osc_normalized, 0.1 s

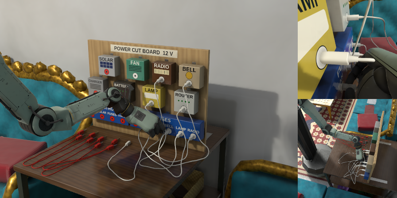R 787 -206 77, 64 0 -77, -9 -99 -8, 0, tips 17 45 127, 24 70 132, 8 54 76, -14 52 68. Base. Camera -471 -949 694, 81 50 -31, 52 -85 -1

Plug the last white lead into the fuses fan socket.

[-0.008, -0.001, 0.003, 0.006, 0.006, -0.005, 1.00, -0.004, -0.048, 0.020, -0.007, 0.047, 0.022, 0.000, 0.000, 0.017, 0.000, -0.004, 0.013, 0.000, 0.000, 0.000]
